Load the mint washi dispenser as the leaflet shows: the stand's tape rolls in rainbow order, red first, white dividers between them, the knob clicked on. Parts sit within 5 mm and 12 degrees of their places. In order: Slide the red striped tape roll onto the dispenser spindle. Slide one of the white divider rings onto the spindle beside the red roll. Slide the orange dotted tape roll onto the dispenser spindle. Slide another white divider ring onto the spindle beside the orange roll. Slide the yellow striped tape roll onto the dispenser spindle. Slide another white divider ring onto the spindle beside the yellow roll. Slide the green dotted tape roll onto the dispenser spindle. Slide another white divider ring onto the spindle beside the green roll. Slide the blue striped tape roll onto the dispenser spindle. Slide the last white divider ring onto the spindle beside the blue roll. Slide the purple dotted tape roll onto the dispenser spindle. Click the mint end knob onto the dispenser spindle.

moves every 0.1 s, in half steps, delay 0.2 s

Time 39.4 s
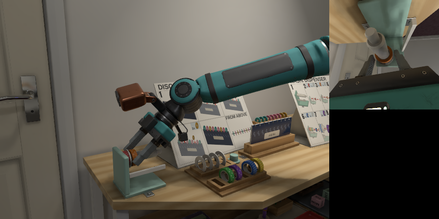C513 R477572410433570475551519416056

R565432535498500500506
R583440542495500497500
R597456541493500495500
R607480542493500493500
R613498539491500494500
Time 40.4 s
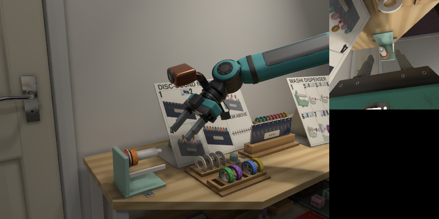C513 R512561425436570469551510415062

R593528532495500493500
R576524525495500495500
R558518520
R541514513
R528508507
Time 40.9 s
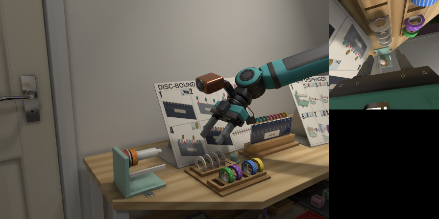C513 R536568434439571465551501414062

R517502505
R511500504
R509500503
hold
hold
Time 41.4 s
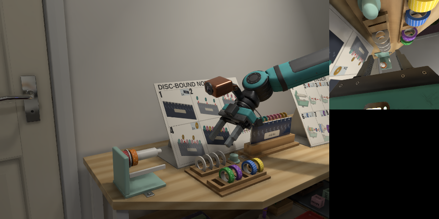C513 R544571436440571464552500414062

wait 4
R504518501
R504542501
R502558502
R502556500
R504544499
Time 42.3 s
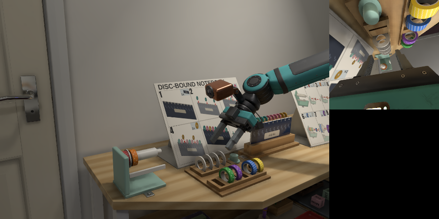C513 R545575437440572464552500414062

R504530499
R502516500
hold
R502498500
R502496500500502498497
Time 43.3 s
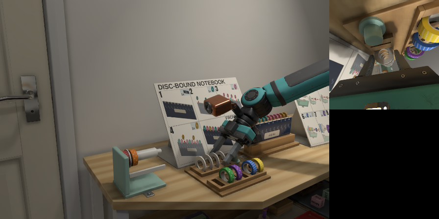C513 R544585437440572464551500414056

R502498500500500500497
hold
R502498500500500502497
hold
R502498500502500500500
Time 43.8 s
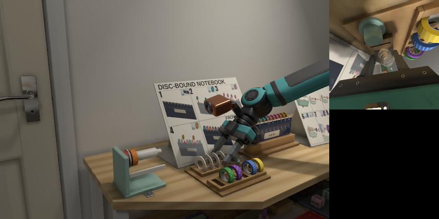C513 R545585437441572464551499414051

hold
hold
hold
R502476500
R500450500
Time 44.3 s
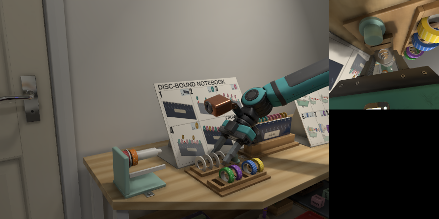C513 R545585436441572465551500414050

R491416497500500502500
R479400494503500504500
R447404489507500505500
R418424482512500508500
R393456479514498510500
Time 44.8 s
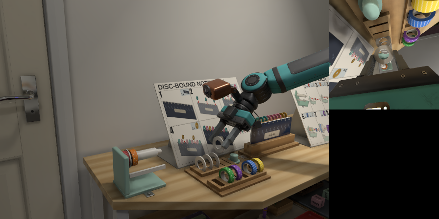C513 R542570436440572466551502414050

R384480476514498510500
R385506472514500510500
R395520468512500510500
R415524469510500508500
R436518471507500505500
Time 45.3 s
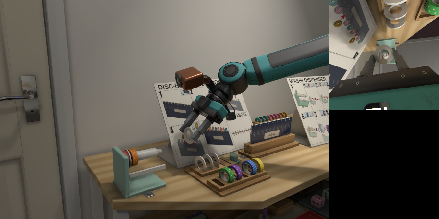C513 R516564431436572473551514415050

R459512477503500504500
R474506482
R486502490
R493500493
R497500496
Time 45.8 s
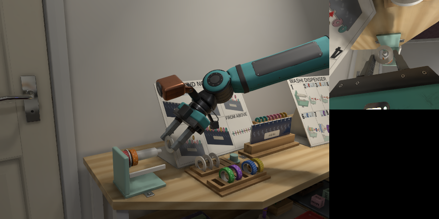C513 R503568425434571476551519416050

R499498496
R500496498
hold
hold
hold
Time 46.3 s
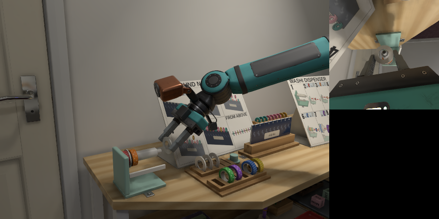C513 R502569424434571476551519416050

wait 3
R491508494
R480516489502500500500
R471518485
R472510483
R474502482
R474498482
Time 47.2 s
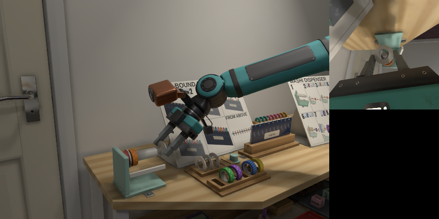C513 R498572423434571476551519416050

R470496481
R466496478
R458496471
R452496468
R452496468
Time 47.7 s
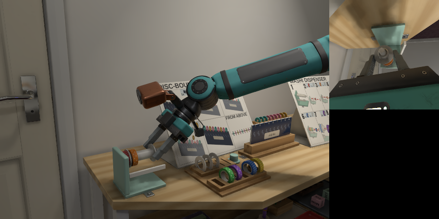C513 R489572418434571476551519416050

R456498471
R467496477
R477494486
R490494492
R497494496
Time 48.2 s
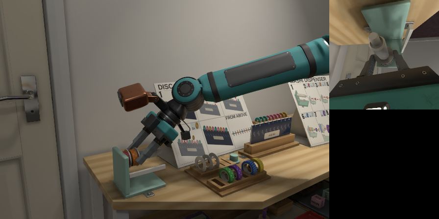C513 R479573411434571476551519416051

hold
hold
R502498500500500500512
hold
hold
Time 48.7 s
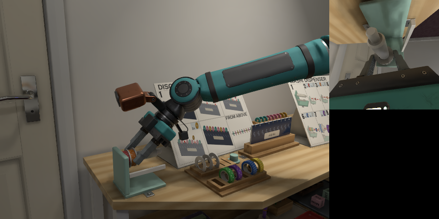C513 R478572411434571476551519416050

R504496499
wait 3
R514480508
R529462515
R550440528498500502500
R567430533
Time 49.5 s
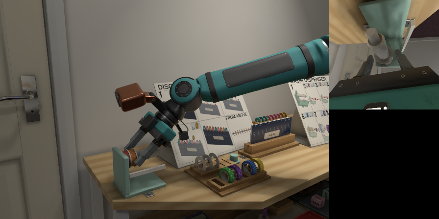C513 R478572411434571476551519416062

R585438533494500501500
R603454528492500501497
R612476522490500502500
R619492517490498502497
R618504513488498502500
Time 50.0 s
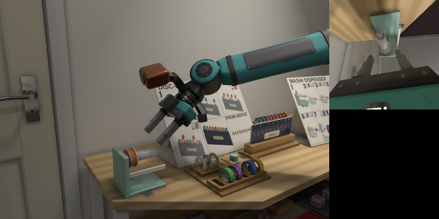C513 R495559418433569474551517416059

R620510513488498502500
R618512513488500502500
R618516513488500502500
R618518511488500502500
R618522511488498502500
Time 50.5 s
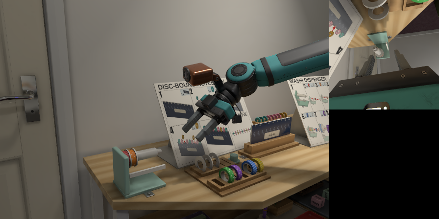C513 R523560421431565467551511415056

R618524511488500500500
R616526514488500500500
R608524513490500502500
R599524510492500501500
R581520508
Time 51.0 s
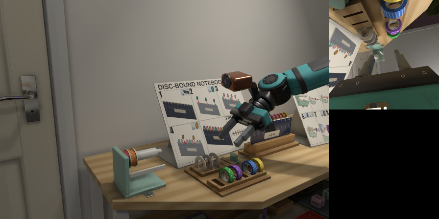C513 R548565424430560461551504414056

R564516507498500498500
R543510504
R529506503
R518502501
R512500500
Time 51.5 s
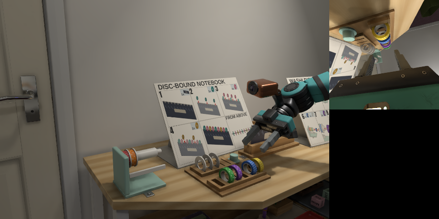C513 R568570426429557458551500414056

hold
R506498499
R504498499
hold
hold
hold
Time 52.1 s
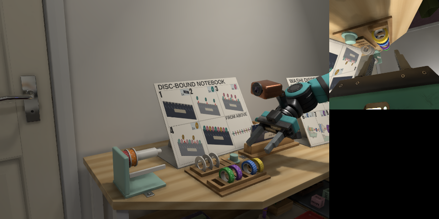C513 R571571426430558458551500414056

hold
R502512500500498502500
R502530500
R502546500500498500500
R502550500500498500500
R502544500
R504536499
R504528499
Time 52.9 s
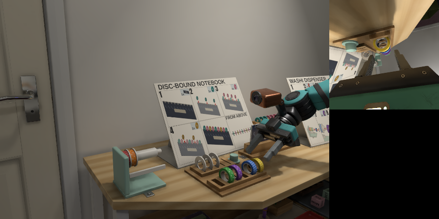C513 R571578426430557458552500414056

R502520500
R502510500
R502502500
hold
R502498500500500500497
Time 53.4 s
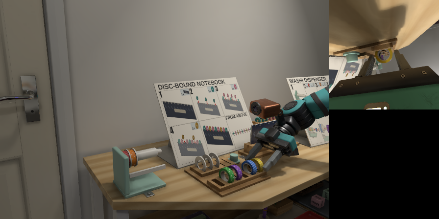C513 R571586426430557457552500415056

hold
R502498500500500500497
hold
R502496500500500500497
hold
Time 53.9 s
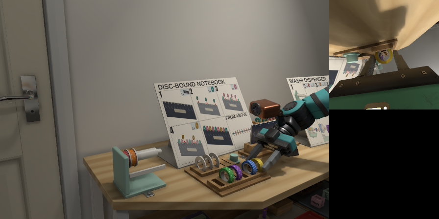C513 R571586426430557457552500415050

R502496500500500500497
hold
R502498500500500500497
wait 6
R504500499
hold
hold
R504478499
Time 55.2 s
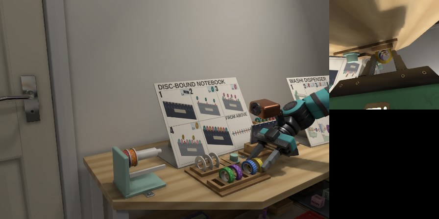C513 R571586426430557457552500415045

R502452498
R491420496
R474404490502500502500
R442412482505500503500
R412432475507500505500
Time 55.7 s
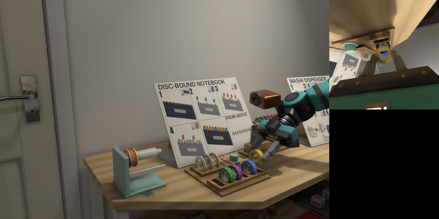C513 R570578426430557457552500415045

R389454473507500507500
R382466477507500507500
R379478491510500508500
R379490508510500508500
R381504528510500508500
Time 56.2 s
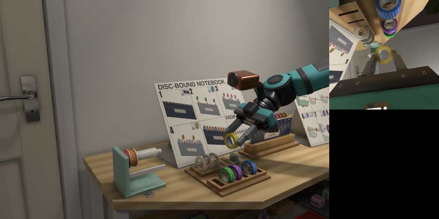C513 R547563421428557461552507415045

R385514539509502506500
R389522540507502507500
R395526529507502507500
R412524510505500505500
R433518492503500504500
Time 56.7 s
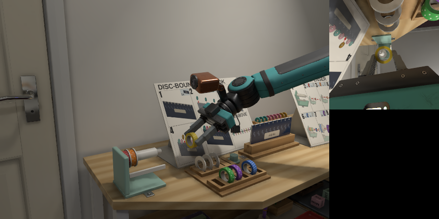C513 R518566428425557465551516416045

R457510485
R473504487
R486502490
R493500493
R497498496
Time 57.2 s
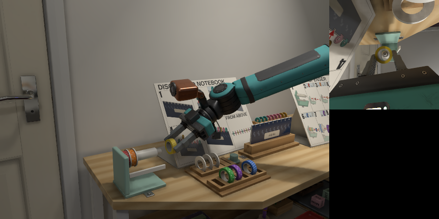C513 R505570427424556466551518416045

R500498498
hold
hold
R502496500
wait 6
R502494500
hold
hold
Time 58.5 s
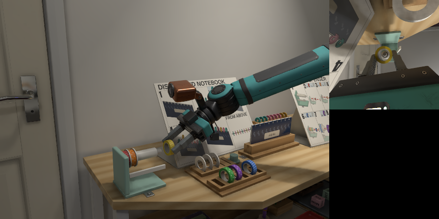C513 R504571426424556466551518416045

hold
R491500494502500502500
R477504488
R471506483
R471502483
R474498482
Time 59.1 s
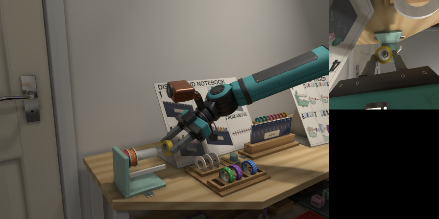C513 R502571425424556467551519416045

R474496482
R474496480
R470498479
R461496475
R454496470
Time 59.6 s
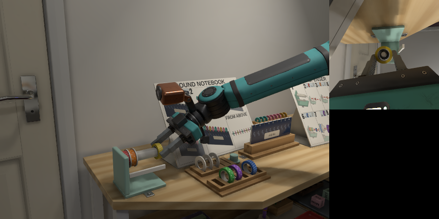C513 R495572421424556467551519416045

R454496470
R461496475
R472494481
R481496485
R490496492
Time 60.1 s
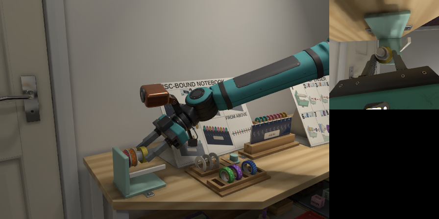C513 R484572415424556467551519416045

hold
hold
hold
R502496500500500500511
hold
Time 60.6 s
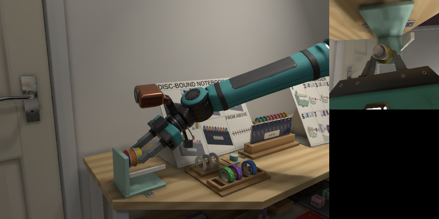C513 R481572413424556467551520416045

hold
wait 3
R514480508
R529464517
R550442528500500500500
R565434535499500496506
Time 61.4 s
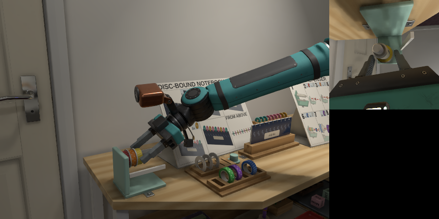C513 R482571413424556467551519416056

R584438538499502492500
R601458541496502487500
R611484539495502485500
R614506536495500483500
R614522534494500481500
